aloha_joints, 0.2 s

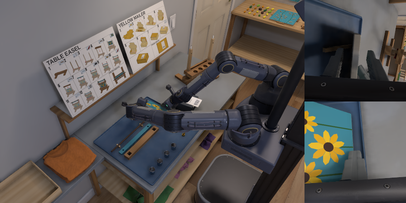R joints -48 83 -23 76 -78 20 116, 597 116 32, 67 0 -74, 0 -100 0, 0. L joints 37 78 40 48 0 60 -21, 663 214 69, 25 -81 -53, 0 -55 84, 40. Torso joints 553. Base. Camera -65 1076 1159, 45 -57 -69, -79 -62 0
[0.649, 1.362, 0.702, 0.838, -0.005, 1.049, -0.372, 0.36, -0.845, 1.451, -0.405, 1.318, -1.365, 0.348, 2.023, 0.00, 0.553, 0.000, 0.000, 0.000]

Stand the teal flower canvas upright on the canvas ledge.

[0.649, 1.363, 0.702, 0.837, -0.005, 1.050, -0.372, 0.00, -0.842, 1.453, -0.400, 1.315, -1.363, 0.345, 2.019, 0.00, 0.553, 0.000, 0.000, 0.000]
